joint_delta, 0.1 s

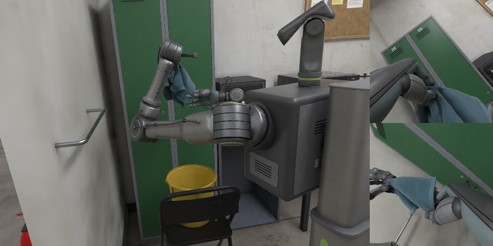R joints 43 -12 114 38 -73 72, 640 116 1170, -4 100 0, 100 4 -3, 0, tips 21 46 149, 27 62 150, 8 60 151, -15 57 145, -32 60 130. L joints 68 30 123 36 -94 25, 677 150 1331, 68 -30 -67, -60 29 -75, 2, tips 14 -43 148, 25 -61 150, 7 -66 153, -15 -58 145, -33 -60 130. Torso joints 656. Camera -438 673 1400, 86 -42 -29, -46 -89 -6

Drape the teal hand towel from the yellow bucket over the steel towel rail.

R506510505498495496500t502539480i496477490m498488493r500501500l500500500 L495505504502506500498t508463484i498523489m500518491r500500500l500499500
